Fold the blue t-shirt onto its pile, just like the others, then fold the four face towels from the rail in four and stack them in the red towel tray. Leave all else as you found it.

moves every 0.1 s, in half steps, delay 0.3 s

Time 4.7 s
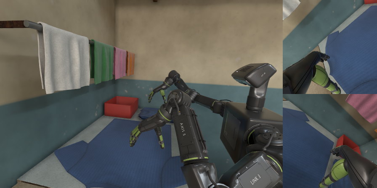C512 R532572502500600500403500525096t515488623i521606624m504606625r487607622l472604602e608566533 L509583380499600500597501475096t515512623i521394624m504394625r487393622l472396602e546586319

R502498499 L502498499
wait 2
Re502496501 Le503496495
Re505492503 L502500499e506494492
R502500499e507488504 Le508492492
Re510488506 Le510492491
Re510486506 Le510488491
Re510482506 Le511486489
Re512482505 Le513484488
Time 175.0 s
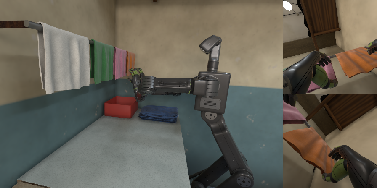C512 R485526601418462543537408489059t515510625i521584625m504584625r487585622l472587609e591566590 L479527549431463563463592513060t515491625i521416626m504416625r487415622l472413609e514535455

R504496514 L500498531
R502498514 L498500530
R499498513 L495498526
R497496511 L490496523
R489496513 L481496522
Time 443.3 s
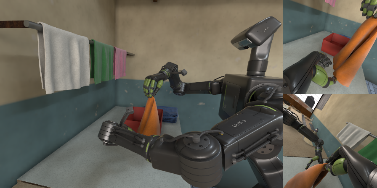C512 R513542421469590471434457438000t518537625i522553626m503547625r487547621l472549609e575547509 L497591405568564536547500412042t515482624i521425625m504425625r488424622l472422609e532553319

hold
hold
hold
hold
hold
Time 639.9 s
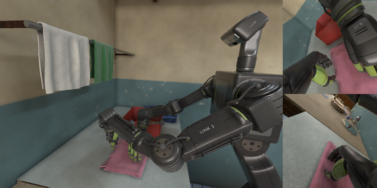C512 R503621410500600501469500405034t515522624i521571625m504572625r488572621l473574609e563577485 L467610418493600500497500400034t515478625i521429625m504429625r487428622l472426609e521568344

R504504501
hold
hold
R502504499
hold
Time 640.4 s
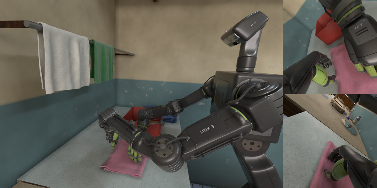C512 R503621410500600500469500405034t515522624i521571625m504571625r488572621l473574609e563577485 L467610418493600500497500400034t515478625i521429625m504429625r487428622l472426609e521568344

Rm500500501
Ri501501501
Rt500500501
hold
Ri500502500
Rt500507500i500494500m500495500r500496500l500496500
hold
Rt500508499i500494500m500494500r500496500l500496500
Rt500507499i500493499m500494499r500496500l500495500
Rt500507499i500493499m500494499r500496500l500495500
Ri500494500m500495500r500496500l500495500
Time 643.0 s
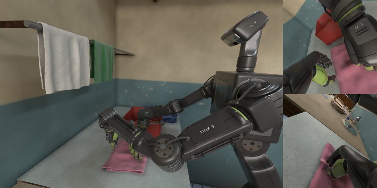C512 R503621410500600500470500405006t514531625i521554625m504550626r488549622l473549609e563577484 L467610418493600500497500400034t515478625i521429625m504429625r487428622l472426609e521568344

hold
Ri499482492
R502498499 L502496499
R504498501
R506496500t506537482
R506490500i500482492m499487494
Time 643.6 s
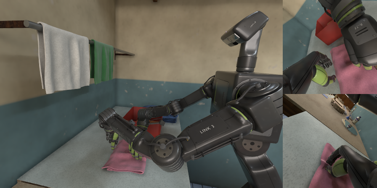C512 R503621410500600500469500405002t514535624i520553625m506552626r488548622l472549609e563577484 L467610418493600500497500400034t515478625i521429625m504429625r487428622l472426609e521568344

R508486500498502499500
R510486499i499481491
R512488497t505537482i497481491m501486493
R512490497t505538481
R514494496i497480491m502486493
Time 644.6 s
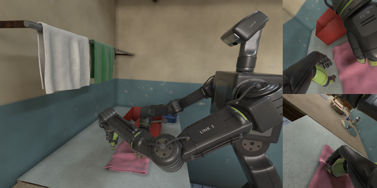C512 R507618409500600500469500405001t515535625i522551626m506552627r488548622l472549609e564577487 L467610418493600500497500400034t515478625i521429625m504429625r487428622l472426609e521568344

R517498495
R514498496i497480490
R510498497
hold
hold
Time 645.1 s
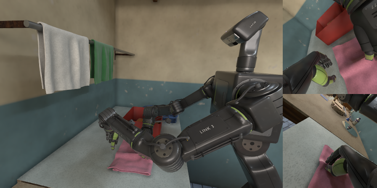C512 R511617408501600499469500405001t515536625i522552626m505552627r488548622l472549609e566578488 L467610418493600500497500400034t515478625i521429625m504429625r487428622l472426609e521568344

hold
L508498500t500504500i500496500m500496500r500496500l500496500
L514498498499502498500
L521498494499502496500
L526500495500502494500
L528504495500504494500
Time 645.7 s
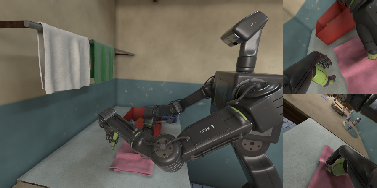C512 R512617408501600499469500405001t515536625i521552626m505552627r488548622l472549609e566578488 L468610418493600500496500400038t515479625i521426625m504427625r487426622l472424609e521568343

L528506495500504494500
L526508495498502494500
L524510496
L522514498
R502498501 L522518496
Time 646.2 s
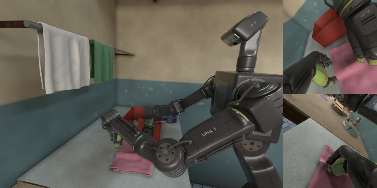C512 R512617408501600499469500405001t515536625i521552626m505552627r488548622l472549609e566578488 L475611417499600500494500400042t515481625i521425625m504425625r487424622l472422609e523571340

L518520497
L514522498
L510518499
L508512498
L506506498
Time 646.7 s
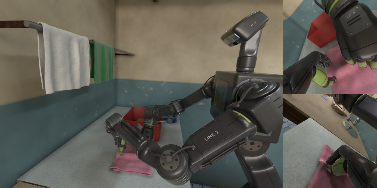C512 R512617408501600499469500405001t515536625i521552626m505552627r488548622l472549609e566578488 L479616416499600500493500400042t515481625i521425625m504425625r487424622l472422609e526574338

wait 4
L502498501
hold
hold
hold
L502506499502502499500
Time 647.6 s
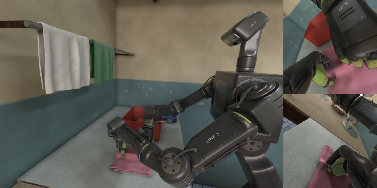C512 R512617408501600499469500405001t515536625i521552626m505552627r488548622l472549609e566578488 L481619416499600500493500400042t515482625i521425625m504425625r487424622l472422609e527575338

L502510499
L502508501
L502502501499500498500
hold
hold
hold
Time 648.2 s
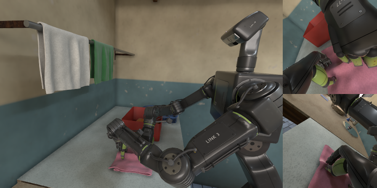C512 R512617408501600500469500405001t515536625i521552626m505552627r488548622l472549609e566578488 L481621416500600501493500400042t515482625i521425625m504425625r487424622l472422609e527576338

L504502499m499499500
L504504499
Lt501500499
L502504499m500499501
hold
L502504499t501500500
L504506499m500498501
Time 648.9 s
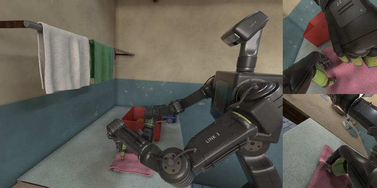C512 R512617408501600499469500405001t515536625i521552626m505552627r488548622l472549609e566578488 L481621416501600500493500400042t515482624i521425625m503425625r487424622l472422609e527576338

hold
Lt501499501
hold
Lm501498500
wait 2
Lt500495500i500505500m500504501r500505500l500506500
L504506501
L504506501500500500500t500495500i500505500m500505500r500505500l500506500
Lt500494500i500506500m500506500r500505500l500506500
Li500506500r500505500l500505500
Lt500494500i500506500m500505500r500505500l500505500
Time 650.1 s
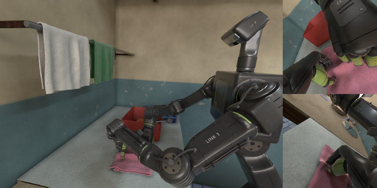C512 R512617408501600499469500405001t515536625i521552626m505552627r488548622l472549609e566578488 L480621416500600500493500400037t515480625i521428626m504427626r487429622l472427609e527576338

Lt500493500i500506500m500505500r500505500l501505500
Lt501498500i500507500m500505500r500505500l501505500
Li500507499m500505500r500505500l500505500
L504506499i500508499m500505500r500505500l500504500
Lt500498499i500507499m500505500r500505500l500504500
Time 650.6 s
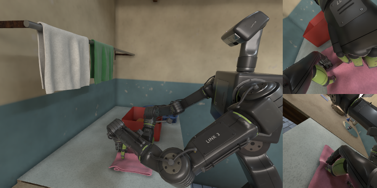C512 R512617408501600499469500405001t515536625i521552626m505552627r488548622l472549609e566578488 L481621416500600500493500400028t514478625i521436626m504434625r487436622l472435609e527576338

L503506497i500506500m500505500r500505500l500504500
Li500506500m500505500r500505500l500504500
Li500507500m500505500r500506500l500504500
Li500508499m500505500r500506500l500505500
Li500507498m500505500r500506500l500505500
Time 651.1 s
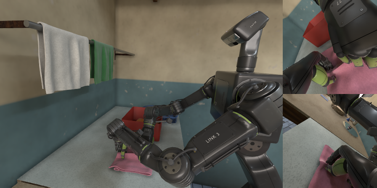C512 R512617408501600499469500405001t515536625i521552626m505552627r488548622l472549609e566578488 L481621417500600501493501400022t515479625i521444626m504441625r487444622l472442609e527576338

Lm500505500r500505500l500505500
Lm500505500
Lm500505500
Lt501488499i499504499m500502499
Lt502474494i498511496m500505497
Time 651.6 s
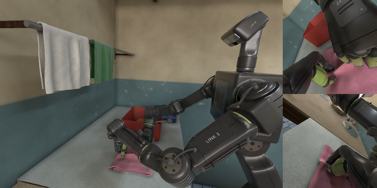C512 R512617408501600499469500405001t515536625i521552626m505552627r488548622l472549609e566578488 L481621417500600501493501400014t515479625i521452625m504448626r487452622l472450609e527576338

Lt504461487i497517492m501509495
Lt505459483i498520489m501511494
Lt505461484
Lt505461484i497520490m500511495
R502496499
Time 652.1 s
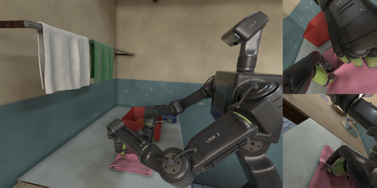C512 R512617408501600500469500405001t515536625i521552626m505552627r488548622l472549609e566578488 L481621416500600501493501400007t515473624i521453625m505451625r487453622l472451609e527576338

R502494499 L504500499
R502488499 L504494499t504461483m497511494
R502482499 L504484499
R502478501 L504474499
R502474501 L502466499m497512494
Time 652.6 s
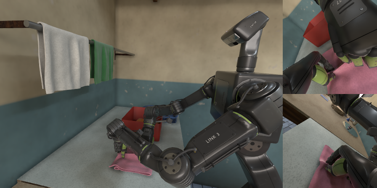C512 R512617408501600499469500405001t515536625i521552626m505552627r488548622l472549609e566578488 L480620416500600500493500400006t515472624i521452625m508451626r487453622l472451609e527576338

R502472499502500501500 L502462499
R502474499 L502464499
R502476499 L502468499498500501500
R502480499 L502474499t504461483
R502484499500498500500 L502480501
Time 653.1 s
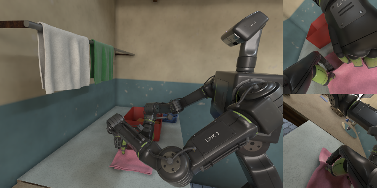C512 R512611408500600500469500405001t515536625i521552626m505552627r488547622l472549609e564575488 L481613416500600500493500400005t515472624i521452625m508452626r487453622l472451609e525573337

L502488501
hold
hold
hold
hold
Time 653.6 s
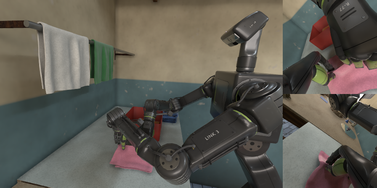C512 R512607408500600501469501405001t515536625i521552626m505552627r488547622l472549609e563574488 L481608416500600500493500400005t515472624i521452625m508452626r487453622l472451609e524572337

R504490501 L502488499
R504480501 L501476498501500502500
R502468501499502498500 L501466498
R502460501 L501458498501500504500
R504454501498502499500 L503450497499500504500
R504450501497502497500 L503446497499500504500
R507448504 L502444499501500504500
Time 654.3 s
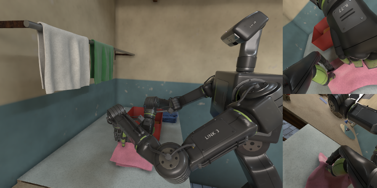C512 R512601408501600500469501405001t515536625i521552626m505552627r488547622l472549609e562572489 L480602416499600500493500400005t515472624i521452625m508452626r487453622l472451609e523570336

R507448504499502498500 L504446499501500504500
R507448504498502499500 L504446499499500502500
R507448504498500499500 L502446501497500503500
R510448506 L503444505
R512448507498500501500 L506444507498500501500
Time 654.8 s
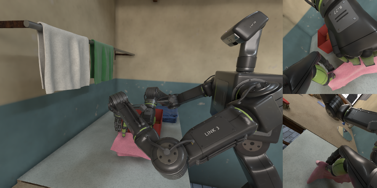C512 R513588409502600498467499406001t515536625i521552626m505552627r488548622l472549609e558567490 L481588415495600500493500400005t515472624i521452625m508452626r487453622l472451609e520565335

R513448509496500501500 L508444508496500501500
R513448511 L509444510496500501500
R516448512498500499500 L511446511496500501500
R516448512496500499500 L512446513496500501500
R516448512 L512446515496500501500
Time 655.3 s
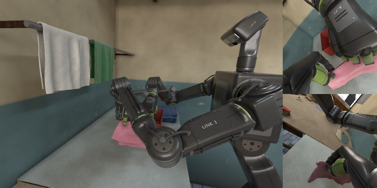C512 R515574411502600496467497405001t514536625i521552626m505552627r487548622l472549609e556561492 L483573417494600498493497400005t515472624i521452625m508452626r487453622l472451609e517558338

R516448514498500501500 L512448515
R516450514498500501500 L514452515496500501500
R516456512 L514456515
R513466511498500499500 L511464511
R510476506 L506474509498500501500
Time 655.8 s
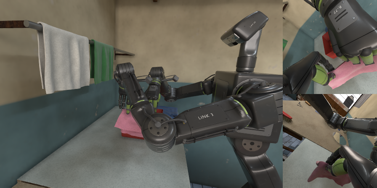C512 R518560415501600493468494406001t514536625i521552626m505552627r487548622l472549609e555555495 L486560421493600495494494400005t515472624i521452625m508452626r487453622l472451609e513550344

R507486502498500501500 L503486505
hold
hold
hold
hold
